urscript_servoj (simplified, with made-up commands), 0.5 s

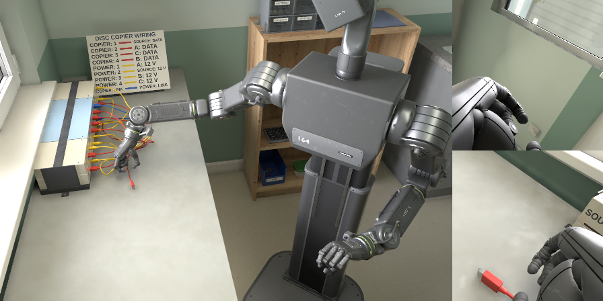R joints -31 39 55 72 84 -63 -32, 246 -641 846, 14 31 -94, 92 -40 0, 13, tips 15 21 91, 14 58 92, 5 36 62, -8 34 56, -18 33 50. L joints -44 8 -6 128 -53 22 41, 337 105 934, 83 -27 -49, -37 40 -84, 13, tips 14 -21 90, 14 -57 92, 5 -36 62, -8 -34 56, -18 -33 50. Torso joints 785. Base. Camera 975 225 1783, -67 -42 -62, -54 84 1
right: servoj([-0.5491, 0.6887, 0.9514, 1.2637, 1.4684, -1.1054, -0.5625])
right: rq_move(214)
right: set_thumb([0.015, 0.021, 0.091])
right: set_index([0.014, 0.058, 0.092])
right: set_middle([0.005, 0.036, 0.062])
right: set_ring([-0.008, 0.034, 0.056])
right: set_little([-0.018, 0.033, 0.050])
left: servoj([-0.7696, 0.1337, -0.0975, 2.2312, -0.9275, 0.3922, 0.7178])
left: rq_move(215)
left: set_thumb([0.014, -0.021, 0.090])
left: set_index([0.014, -0.057, 0.092])
left: set_middle([0.005, -0.036, 0.062])
left: set_ring([-0.008, -0.034, 0.056])
left: set_little([-0.018, -0.033, 0.050])
set_torso([0.785])
set_base([0.000, 0.000, 0.0000])

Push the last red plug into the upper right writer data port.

right: servoj([-0.4972, 0.5362, 0.9576, 1.3281, 1.4306, -0.9215, -0.5859])
right: set_thumb([0.014, 0.021, 0.091])
right: set_ring([-0.008, 0.034, 0.055])
left: servoj([-0.7693, 0.1337, -0.0983, 2.2311, -0.9281, 0.3914, 0.7177])
left: rq_move(214)
left: set_thumb([0.014, -0.021, 0.091])
left: set_index([0.014, -0.057, 0.091])
set_base([0.000, 0.000, -0.0002])
